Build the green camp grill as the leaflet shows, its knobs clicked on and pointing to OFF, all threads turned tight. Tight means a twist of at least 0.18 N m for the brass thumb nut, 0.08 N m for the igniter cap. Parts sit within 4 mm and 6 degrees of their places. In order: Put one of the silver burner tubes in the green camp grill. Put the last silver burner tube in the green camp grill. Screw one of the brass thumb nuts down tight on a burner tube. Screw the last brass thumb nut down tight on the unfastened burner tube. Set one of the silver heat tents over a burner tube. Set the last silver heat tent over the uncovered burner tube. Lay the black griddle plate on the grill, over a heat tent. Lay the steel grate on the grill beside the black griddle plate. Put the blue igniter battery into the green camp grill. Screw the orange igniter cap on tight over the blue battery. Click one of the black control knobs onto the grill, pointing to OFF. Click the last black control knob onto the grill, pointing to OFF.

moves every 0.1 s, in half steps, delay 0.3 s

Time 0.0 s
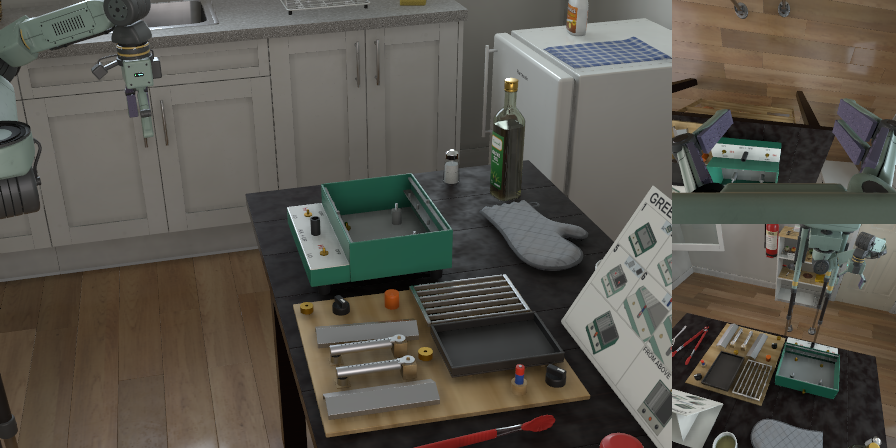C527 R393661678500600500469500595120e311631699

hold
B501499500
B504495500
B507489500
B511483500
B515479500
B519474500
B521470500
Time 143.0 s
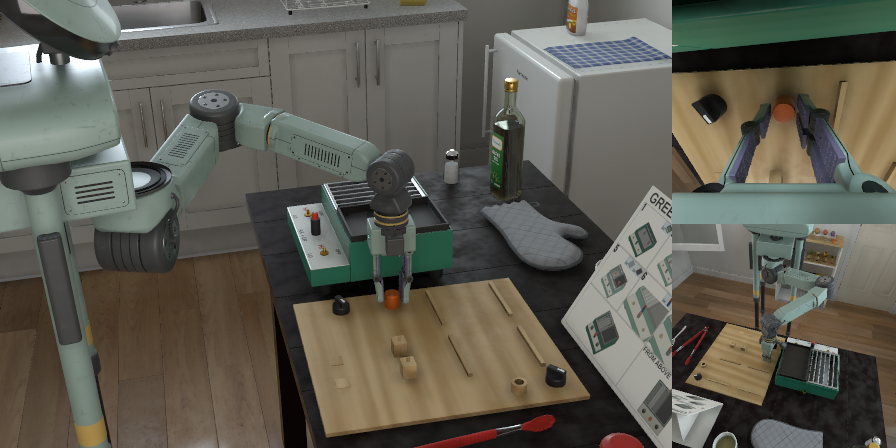C527 R515725616500600500599500511029e433650652

hold
hold
hold
R500478500
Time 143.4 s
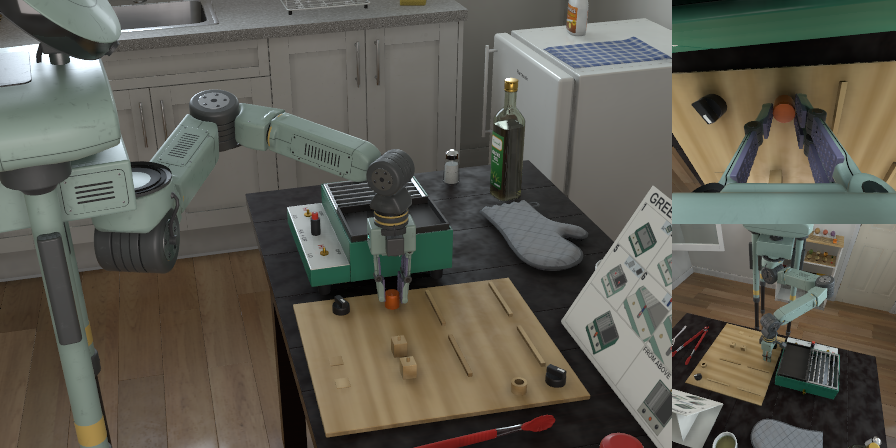C527 R515725616500600500599500511027e434650652

R497456503
R490434510500492500500
R483422516500484500500
R475408523500480500500
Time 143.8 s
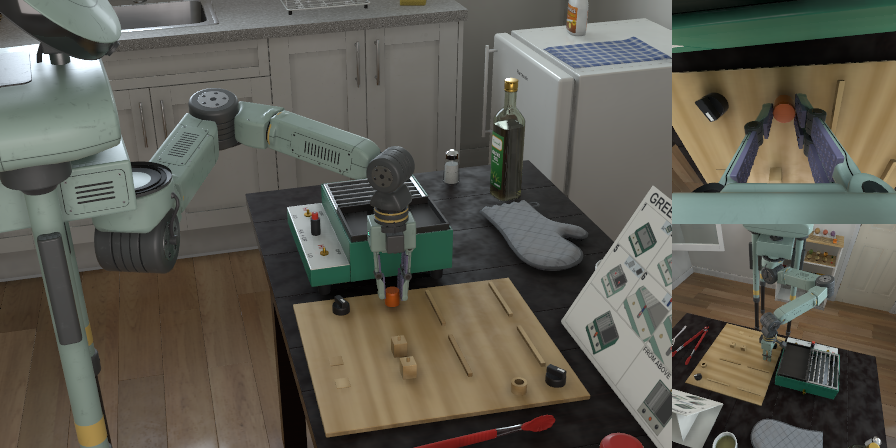C527 R515722616500600500599500511027e433649652

R469406529500476503500
R463410537500470503500e453464494
R456424547499462501500e446496504
R444452563500452500500e433510508
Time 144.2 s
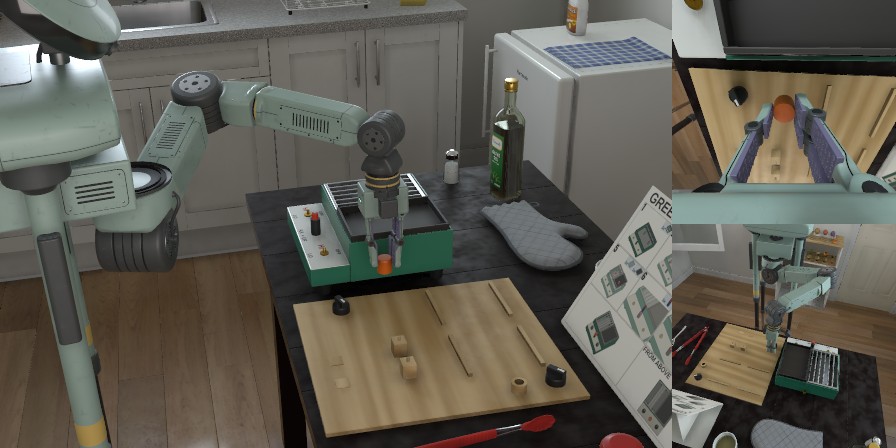C527 R511705620501600500597499523027e427640651

R437482576499444501500
R432498583499438501500
R435502583500438500500
R438502586501436501500
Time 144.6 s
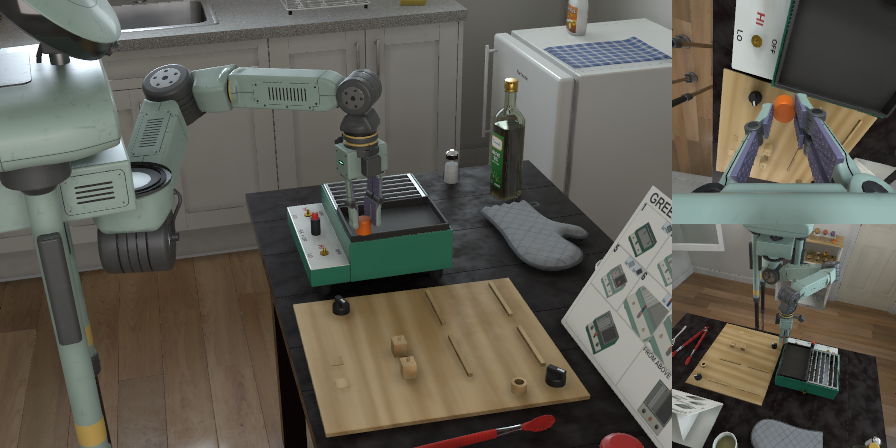C527 R501691631501600500586500551027e415637652

R441500586501438501500
R444500586501440501500
R452502575500448500500
R467518553500464500500
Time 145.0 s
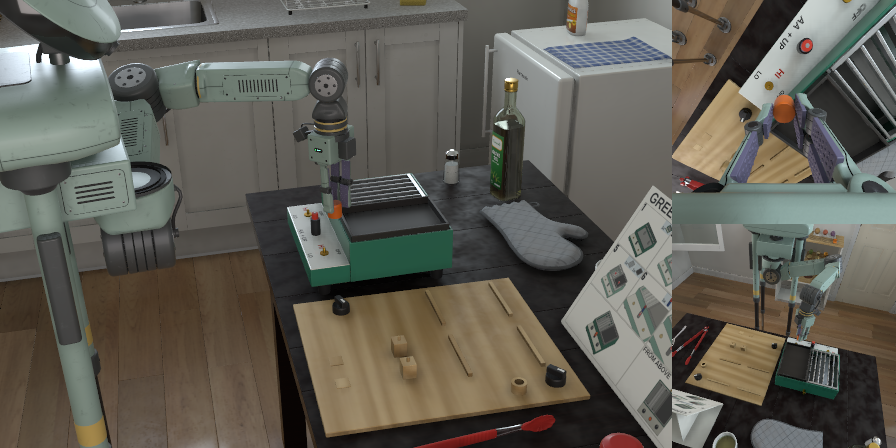C527 R487691650500600500553500585027e398635650

R484530526501482501500e490516504
R497524508501494501500
hold
hold
